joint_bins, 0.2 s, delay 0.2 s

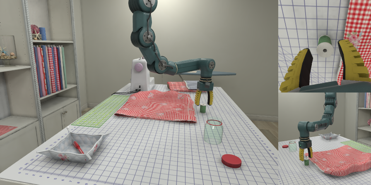R joints -41 0 21 74 0 -96 -66, 328 206 53, -1 0 -100, -96 -29 1, 57. Torso joints 539. Base. Camera 192 -935 392, -21 95 -24, 98 22 0

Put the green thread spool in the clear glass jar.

128 128 128 128 128 128 128 156 128 128 128 128
